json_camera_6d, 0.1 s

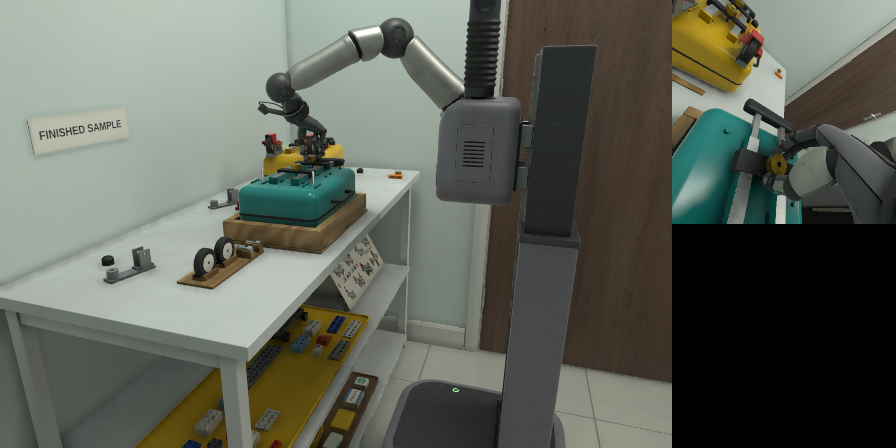R -63 -176 1278, 2 95 31, 75 -22 63, 22, tips 12 21 104, 21 55 106, 6 57 106, -8 36 47. Base. Camera 1153, -1 -95 -31
{"arm": {"position": [-0.063, -0.176, 1.278], "rotation": [-0.663, -0.221, 0.715, 0.748, -0.216, 0.627], "gripper": 0.022, "thumb": [0.012, 0.021, 0.104], "index": [0.021, 0.055, 0.106], "middle": [0.006, 0.057, 0.106], "ring": [-0.008, 0.036, 0.047]}, "base": [0.000, 0.000, 0.000]}

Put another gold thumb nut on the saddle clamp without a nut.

{"arm": {"position": [-0.063, -0.177, 1.277], "rotation": [-0.839, -0.154, 0.522, 0.544, -0.268, 0.796], "gripper": 0.033, "thumb": [0.012, 0.015, 0.104], "index": [0.021, 0.064, 0.105], "middle": [0.006, 0.063, 0.106], "ring": [-0.008, 0.035, 0.049]}, "base": [0.000, 0.000, 0.000]}
